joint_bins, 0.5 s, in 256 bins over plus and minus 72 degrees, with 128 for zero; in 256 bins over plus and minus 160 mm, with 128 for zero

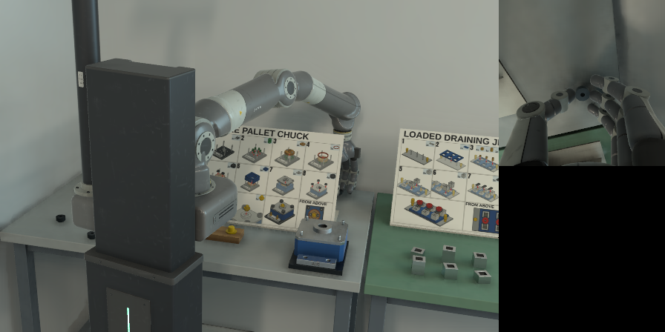R joints 6 76 -11 38 -9 76 -30, 820 -136 782, 4 -1 -100, 99 -10 4, 25, tips 0 -24 175, 30 23 178, 0 24 178, -30 23 178. Torso joints 743. Base. Camera -1125 -732 1575, 85 41 -34, 44 -90 3

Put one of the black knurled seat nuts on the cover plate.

136 105 131 149 122 132 85 15 128 128 128 128 127 128 128 127 128 128 128 128 128 128 128 128
